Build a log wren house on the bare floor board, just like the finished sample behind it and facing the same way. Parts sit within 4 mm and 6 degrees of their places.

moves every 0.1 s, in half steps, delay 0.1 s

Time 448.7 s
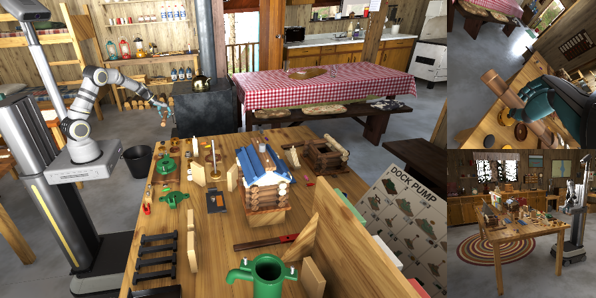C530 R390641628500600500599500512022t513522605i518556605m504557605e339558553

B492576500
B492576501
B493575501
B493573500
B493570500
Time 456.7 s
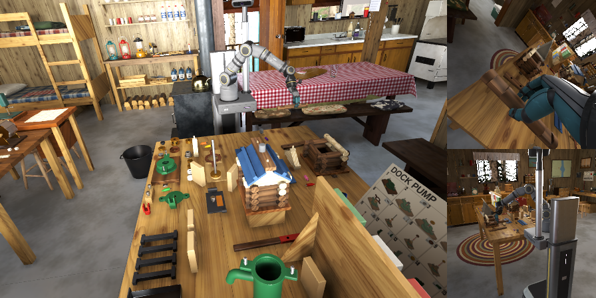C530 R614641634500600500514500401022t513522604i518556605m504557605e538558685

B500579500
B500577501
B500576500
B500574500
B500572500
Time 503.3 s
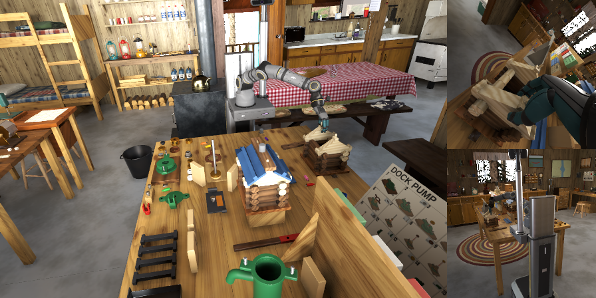C530 R614641543502600500510500400035t513515604i518562606m503563605e549580619

R478432500500508500500e483474507
R455428502500518500500
R418454502500536500500
R383490501500550500500
R356526502500562500500
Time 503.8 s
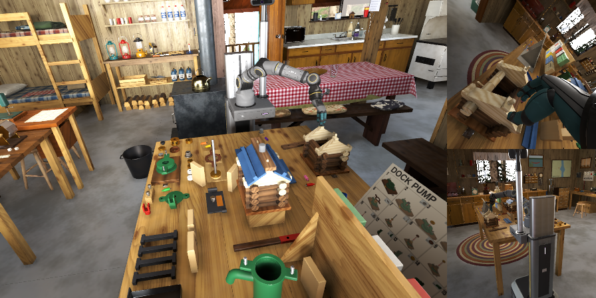C530 R605631543502600500495500400034t513516604i518563606m504563605e544572621

R342546501501568502500
R336554502501572502500e456472510
R335558500503572501500
R333558501503572501500
R336560502503572501500
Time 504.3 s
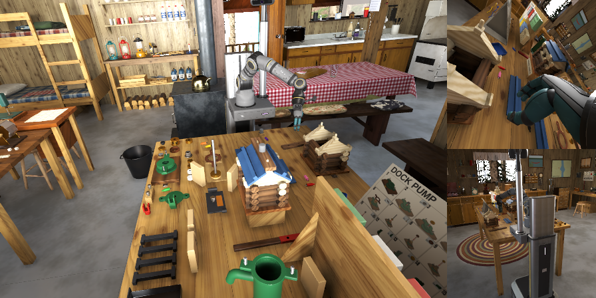C530 R577640543502600499454500411034t513516604i518563606m504563605e535566623

R337558504501572502500
R337558504501572502500
R336558502501572502500e465518480
R340558502501570502500
R348556501501566502500
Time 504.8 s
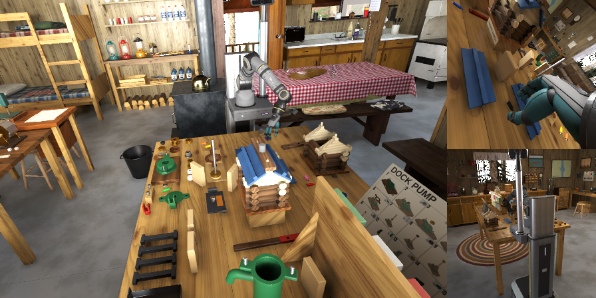C530 R545652544501600499418501443034t513516604i518563606m504563605e529568621

R360550503501560502500
R380544503503552501500
R397536502503544501500
R420528501500536500500
R442522501500526500500
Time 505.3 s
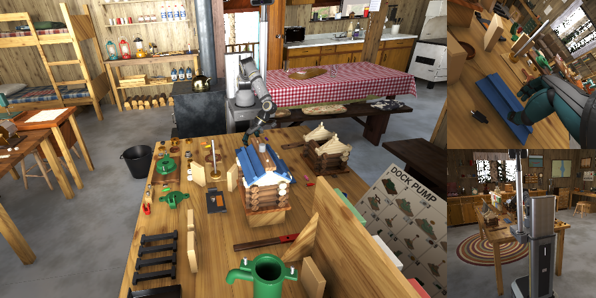C530 R518662544501600500402501480034t513516604i518563606m504563605e524574617

R463512500500516500500
hold
hold
hold
R498500501
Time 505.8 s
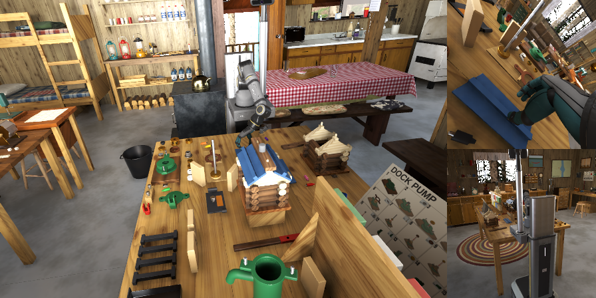C530 R514663544501600500401501487034t513516604i518563606m504563605e523575616

hold
R498510501
R496530502498502501500
R496550500498504501500e497530484
R496568500
R496568500
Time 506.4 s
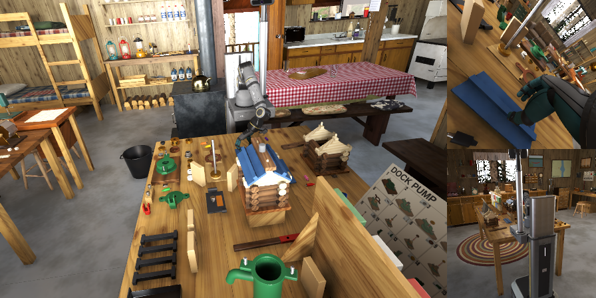C530 R513671544500600500401500488034t513516604i518563606m504563605e522579614

R498562501
R498546501
hold
R498512501
hold
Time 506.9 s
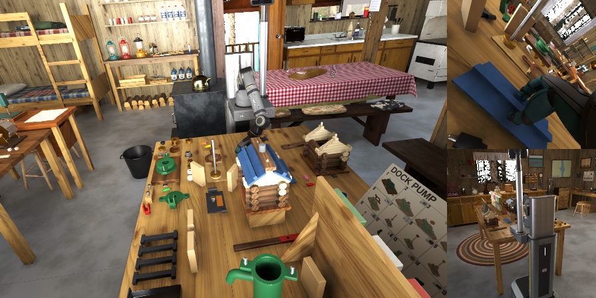C530 R513678544500600499401500488034t513516604i518562605m504562605e523584611

hold
Rt500503500i500497500m500497500
Rt500505500i500495500m500495500
hold
Rt500505500i500494500m500495500
R503502501502500499500t500504500i500493500m500495500
Rt500504500m500495500
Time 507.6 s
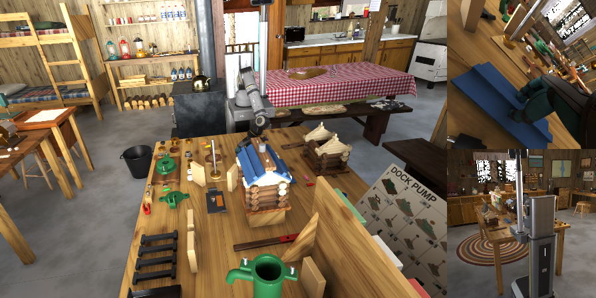C530 R513678544500600499401500489023t513521605i518558606m504556605e523584611

Rt500504500i500492499m500495500
Rt500504500i500492499m500495500
R500504500t500504500i500493499m500495500
Rt500504500i500494500m500495500
Rt500505500i500500499m500500499
